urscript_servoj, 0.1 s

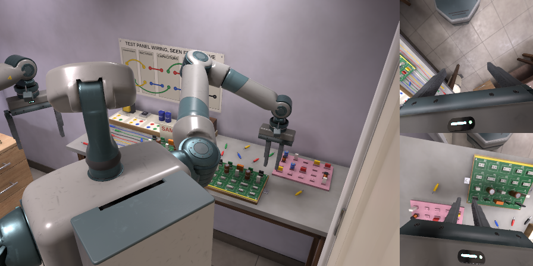R joints 109 31 96 116 81 69 99, 174 -697 96, 0 1 -100, 89 46 1, 34. L joints 104 17 -88 86 -77 97 -110, 623 28 254, 0 0 -100, 0 100 0, 128. Torso joints 648. Base. Camera -440 150 837, 68 -53 -51, -61 -80 2
servoj([1.9099, 0.5349, 1.6811, 2.0204, 1.4191, 1.2012, 1.7287]) # right
rq_move(188) # right
servoj([1.8134, 0.2932, -1.5272, 1.5017, -1.3470, 1.6980, -1.9141]) # left
rq_move(0) # left
set_torso([0.648])
set_base([0.000, 0.000, 0.0000])

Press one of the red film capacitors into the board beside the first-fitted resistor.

servoj([1.9011, 0.6577, 1.6559, 1.8271, 1.3890, 1.2339, 1.8038]) # right
servoj([1.8132, 0.2943, -1.5273, 1.5022, -1.3472, 1.6980, -1.9147]) # left
